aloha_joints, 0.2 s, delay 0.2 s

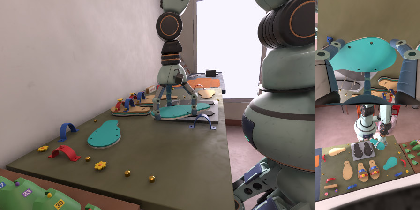R joints -14 13 138 -4 21 20, 287 81 77, -1 1 -100, 100 -5 -1, 116, tips 0 -66 147, 58 32 147, -58 33 146. Torso joints 261. Base. Camera 161 571 254, 33 -90 -29, -94 -32 -8
[-0.246, 0.228, 2.412, -0.063, 0.360, 0.353, 0.82, 0.000, -0.066, 0.147, 0.058, 0.032, 0.147, -0.058, 0.033, 0.146, 0.261, 0.000, 0.000, 0.000]

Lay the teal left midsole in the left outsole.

[0.068, 0.248, 2.406, 0.025, 0.335, 0.419, 0.72, 0.000, -0.059, 0.148, 0.046, 0.028, 0.148, -0.046, 0.027, 0.147, 0.261, 0.000, 0.000, 0.000]
